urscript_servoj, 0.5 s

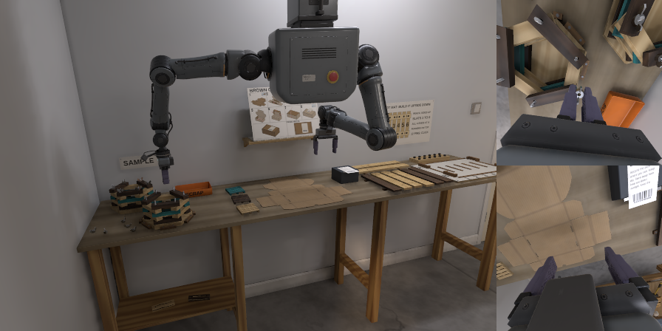R joints -25 8 -15 134 2 -108 15, 263 -183 229, 0 0 -100, 0 -100 0, 94. L joints 14 93 -67 87 -38 4 8, 225 652 158, 0 1 -100, 98 19 0, 15. Torso joints 771. Base. Camera -1219 447 620, 95 -14 -28, -15 -99 -5
servoj([-0.4372, 0.1413, -0.2650, 2.3423, 0.0431, -1.8848, 0.2584]) # right
rq_move(0) # right
servoj([0.2507, 1.6156, -1.1652, 1.5176, -0.6606, 0.0777, 0.1482]) # left
rq_move(214) # left
set_torso([0.771])
set_base([0.000, 0.000, 0.0000])

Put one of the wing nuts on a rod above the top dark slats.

servoj([-0.4365, 0.1426, -0.2660, 2.3429, 0.0424, -1.8854, 0.2604]) # right
servoj([0.0828, 1.8094, -1.4539, 1.8166, -0.1977, -0.0035, 0.2215]) # left
rq_move(236) # left
set_base([0.000, 0.000, 0.0001])
